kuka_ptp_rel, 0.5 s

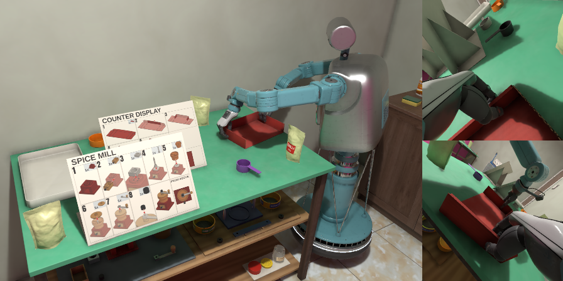R joints 80 20 -88 108 51 -46 23, 442 90 28, 6 16 -99, 33 93 17, 1, tips 16 40 121, 21 56 125, 4 57 125. L joints 102 55 -106 99 63 -86 120, 543 363 24, -5 -17 -98, -32 -93 18, 2, tips 15 -28 124, 21 -45 123, 4 -45 125. Torso joints 205. Base. Camera -243 1838 936, 44 -75 -49, -86 -52 2

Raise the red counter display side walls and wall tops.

R: PTP_REL {A1 -3.04, A2 2.77, A3 1.01, A4 2.02, A5 -4.00, A6 4.39, A7 0.49}
R: GRIP(0.0)
R: SET_thumb({thumb_x 0.1, thumb_y 3.0, thumb_z -1.6})
R: SET_index({index_x -0.4, index_y -3.9, index_z -1.8})
R: SET_middle({middle_x 0.1, middle_y -3.2, middle_z -0.3})
L: PTP_REL {A1 0.03, A2 0.01, A3 0.00, A4 0.10, A5 -0.01, A6 -0.06, A7 0.07}
L: GRIP(0.0)
